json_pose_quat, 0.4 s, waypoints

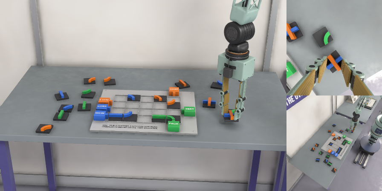R 411 -413 65, 0 0 -100, -76 65 0, 46. Base. Camera 645 1169 926, 7 -89 -45, -100 -8 0
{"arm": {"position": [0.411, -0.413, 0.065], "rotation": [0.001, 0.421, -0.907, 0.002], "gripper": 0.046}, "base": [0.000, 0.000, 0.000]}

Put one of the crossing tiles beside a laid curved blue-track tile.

{"arm": {"position": [0.481, -0.434, 0.087], "rotation": [0.001, 0.538, -0.843, -0.002], "gripper": 0.037}}
